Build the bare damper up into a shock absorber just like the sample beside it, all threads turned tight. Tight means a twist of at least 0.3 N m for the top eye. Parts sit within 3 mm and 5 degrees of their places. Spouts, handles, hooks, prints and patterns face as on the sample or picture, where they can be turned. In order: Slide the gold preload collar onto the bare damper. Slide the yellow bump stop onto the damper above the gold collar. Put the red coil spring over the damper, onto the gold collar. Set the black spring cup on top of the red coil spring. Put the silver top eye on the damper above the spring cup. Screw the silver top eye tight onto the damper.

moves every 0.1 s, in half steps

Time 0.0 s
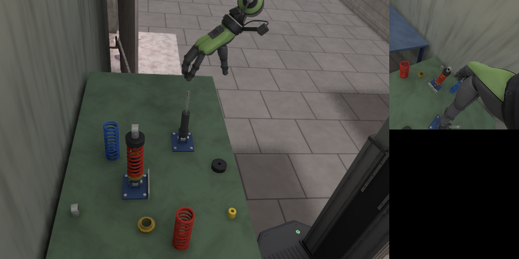C540 R519615456500600500408500461096t515488623i521606624m504606625r487607622e562504495

hold
Rm500498500
Ri498500500m500481499r500489501
Ri496500500m500456485r500458494
Ri495500500m502445462r502437467
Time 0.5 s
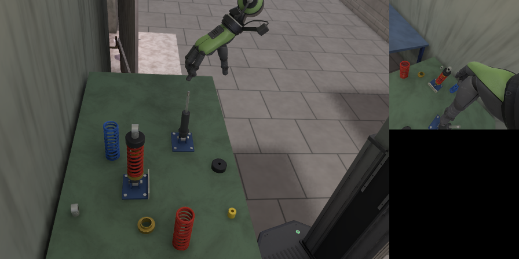C540 R519615456500600500408500461085t515488623i518605624m504571617r487576620e562504495

Rm502460457r503451448
Ri498500500m502484470r502479458
Rm501496487r501497480
Rm500499494r500499493
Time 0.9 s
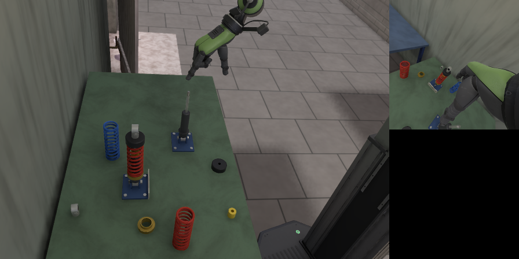C540 R519615456500600500408500461072t515488623i515605624m506544579r490540571e562504495

Rm500500496r500500495
Rm500500497 B502500505
B507500519
R498500496 B514500537
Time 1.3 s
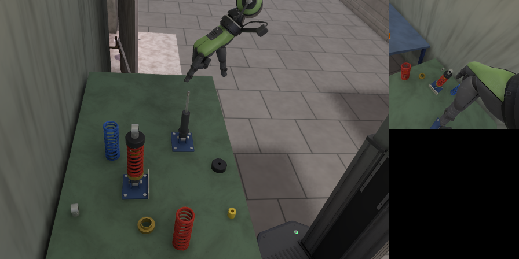C540 R517615450500600499409499458072t515488623i515605624m506543574r490540566e560504493

B520501552
B524501562
B525501563
R500500496 B523501558
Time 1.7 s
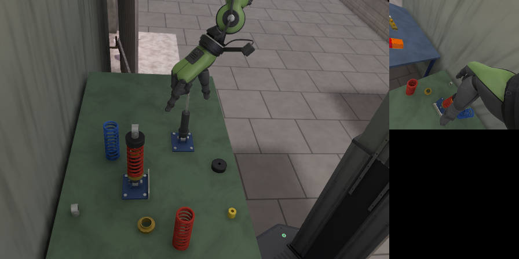C540 R504616417500600500418500442072t515488623i515606624m506543574r490540566e541503468

B518501549
B512501533
R506496508 B506500514
R504498509
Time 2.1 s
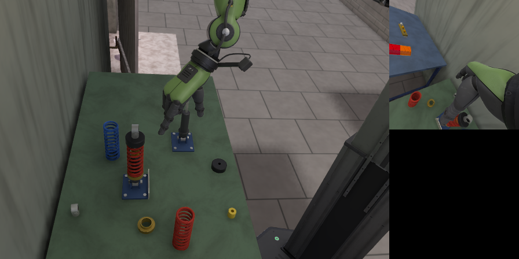C540 R502615401500600500424500435072t515488623i515606624m506543574r490540566e532503452

hold
hold
hold
hold
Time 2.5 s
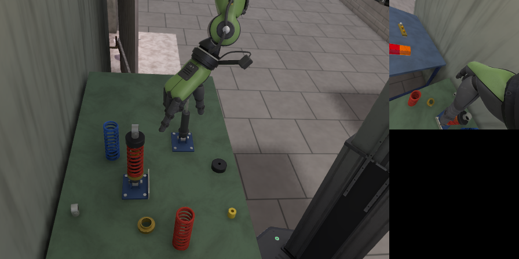C540 R502615403500600500423500436072t515488623i515606624m506543574r490540566e532504453

R499498504496506499500t500503501i500497501
R500494516490512499500t500511501i500489501
R499490533481522501500t500511501i500489501
R500490544473530501500t500512500
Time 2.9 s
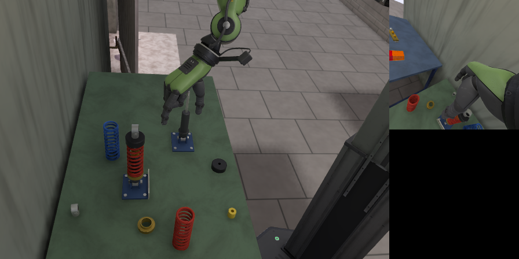C540 R502614407499599489416494446055t515499624i515594625m506543574r490540566e534507463

R504492547466532501500t500504500i500495500
R505496541464534502500
R507502533463532504500t500502500
R507506521467530507500
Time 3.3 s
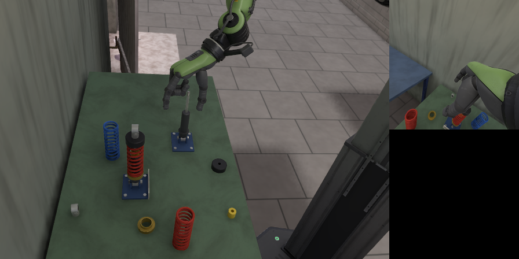C540 R502613414491593464406480471049t515503624i515590625m506543574r490540566e546527493

R503512511471528508500
R498516501474528509500
R490524491479530509500
R481530480482534505500
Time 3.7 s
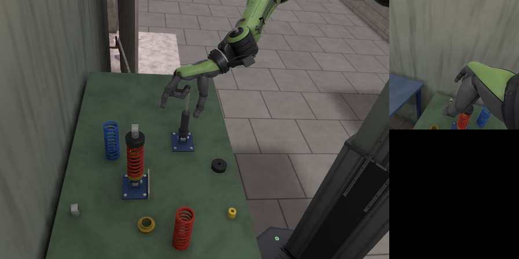C540 R500617413476584452404471497048t515504624i515590625m506543574r490540566e566563503

R469536470485538500500
R459544460487544488500
R453548452486548475500
R457542453487544471500
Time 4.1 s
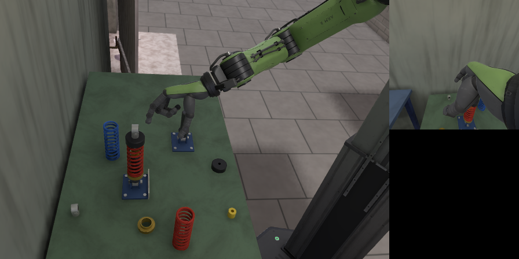C540 R492626405470583453406484531048t515504624i515590625m506543574r490540566e577598480

R465530463489536472500
R477518479492528477500
R486508490494518486500
R495502496496510493500
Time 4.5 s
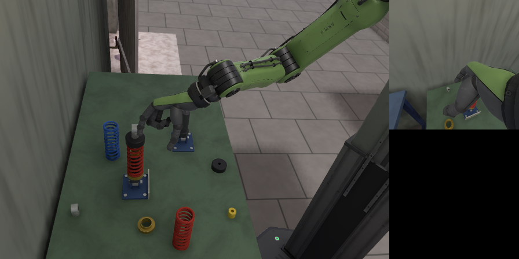C540 R487630400474584453412500548048t515504624i515590625m506543574r490540566e574605462

hold
hold
hold
hold
R499500502
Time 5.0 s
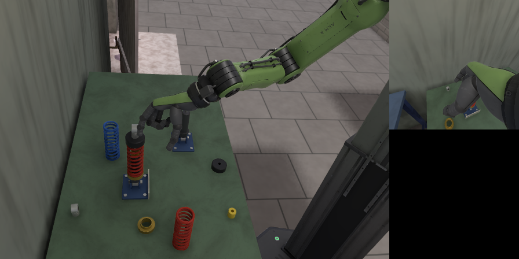C540 R487630400474584453413501549048t515504624i515590625m506543574r490540566e574605462

hold
hold
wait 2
R500506500e499506502
R502514501e499514502
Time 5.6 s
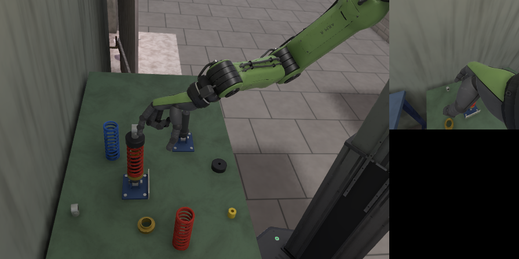C540 R487631400474584453413500549048t515504624i515590625m506543574r490540566e574606462

R502522501e499524502
R500530500e500532500
R500538500e500538500
R501544498e500540500
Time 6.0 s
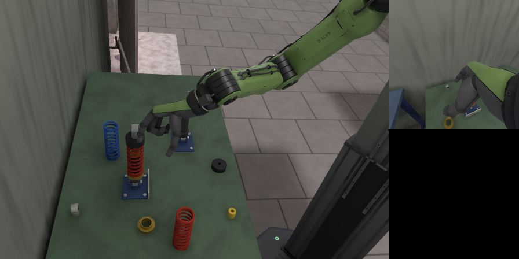C540 R487637400474584453413500549048t515504624i515590625m506543574r490540566e574612462

R501550498e502542499
R500548500e502542501
R500542500e500542500
R500542500e500542500
